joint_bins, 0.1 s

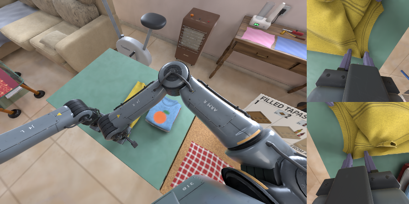R joints 89 -4 -110 96 -68 -6 154, 367 83 821, 6 4 -100, 58 -81 0, 38. L joints 100 27 -126 98 -57 7 14, 478 170 821, -3 -2 -100, -58 82 0, 38. Torso joints 378. Camera 214 -28 1489, 38 -20 -90, -46 -89 0

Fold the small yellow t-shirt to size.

127 127 127 127 129 128 127 102 127 127 128 127 128 128 128 104 128
